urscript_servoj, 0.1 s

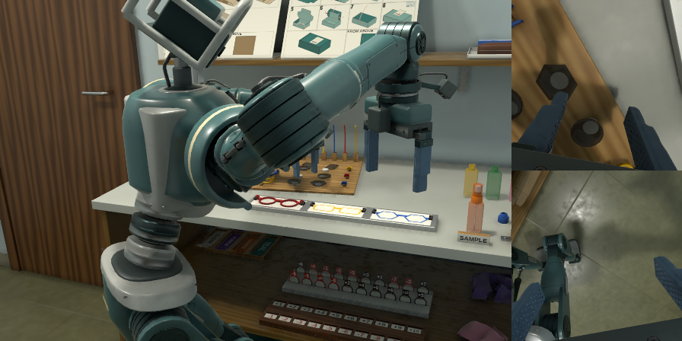R joints 36 117 -9 125 -54 100 -152, 252 -386 1087, 0 0 -100, -2 -100 0, 110. L joints 86 54 -90 97 -93 87 -40, 480 277 867, 0 0 -100, -99 -11 0, 58. Torso joints 332. Base. Camera -291 -1014 1365, 40 86 -31, 90 -44 -5
servoj([0.6303, 2.0482, -0.1548, 2.1788, -0.9488, 1.7460, -2.6458]) # right
rq_move(0) # right
servoj([1.5007, 0.9392, -1.5763, 1.6932, -1.6169, 1.5171, -0.7026]) # left
rq_move(121) # left
set_torso([0.332])
set_base([0.000, 0.000, 0.0000])

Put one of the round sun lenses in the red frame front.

servoj([0.6293, 2.0480, -0.1545, 2.1782, -0.9488, 1.7461, -2.6459]) # right
servoj([1.4973, 0.9050, -1.5702, 1.5866, -1.6228, 1.5156, -0.6091]) # left
set_base([0.000, 0.000, 0.0004])
